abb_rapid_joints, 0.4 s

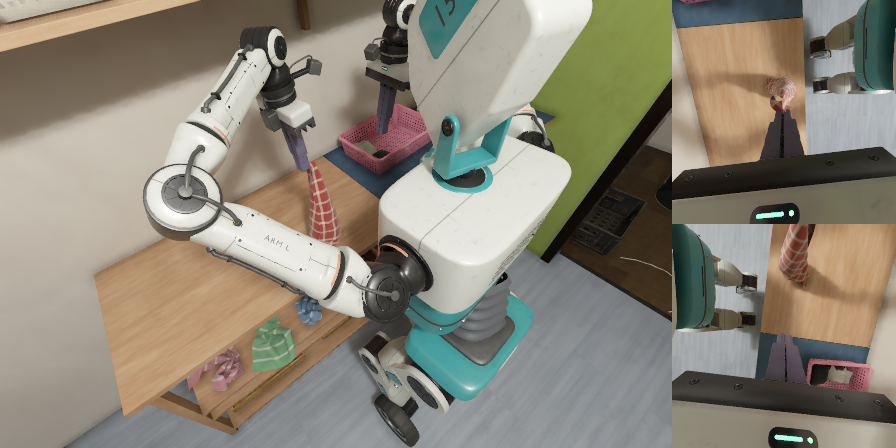R joints 120 39 -79 102 -56 103 -13, 372 -120 327, 2 17 -99, 100 -7 0, 0. L joints 137 35 -100 95 132 -98 -28, 389 132 343, 0 -11 -99, -100 0 0, 2. Torso joints 302. Base. Camera -118 419 773, 54 -38 -75, -66 -75 -9
T_ROB_R: MoveAbsJ [120.1,38.8,-78.8,102.3,-56.4,102.9,-13.1], vmax, fine, tool0;
T_ROB_R: g_MoveTo 0.2;
T_ROB_L: MoveAbsJ [136.6,34.9,-100.2,94.6,132.2,-98.4,-28.1], vmax, fine, tool0;
T_ROB_L: g_MoveTo 2.2;
Set_torso [302.0];
Set_base [0.0,0.0,0.0];

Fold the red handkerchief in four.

T_ROB_R: MoveAbsJ [116.5,46.9,-76.8,109.5,-57.3,95.5,-12.4], vmax, fine, tool0;
T_ROB_R: g_MoveTo 9.5;
T_ROB_L: MoveAbsJ [140.8,30.1,-100.5,87.3,135.0,-101.9,-14.5], vmax, fine, tool0;
T_ROB_L: g_MoveTo 5.2;
Set_base [0.0,-0.1,0.0];
